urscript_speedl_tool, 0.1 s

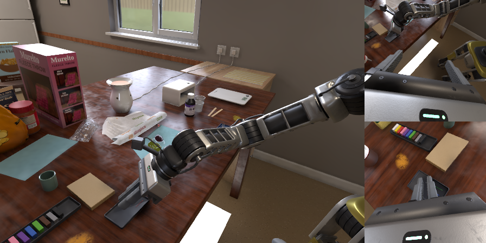R -115 417 360, -70 69 -17, -24 0 97, 11. L 162 197 110, -6 62 78, 99 12 -2, 110. Camera 447, 3 47 88, 100 -6 0

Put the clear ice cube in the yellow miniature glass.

speedl(in_tool([-0.004, 0.006, 0.029, 0.00, 0.00, 0.00]), a=5) # right
rq_move(230) # right
speedl(in_tool([0.000, 0.000, 0.000, 0.00, 0.00, 0.00]), a=5) # left
rq_move(0) # left
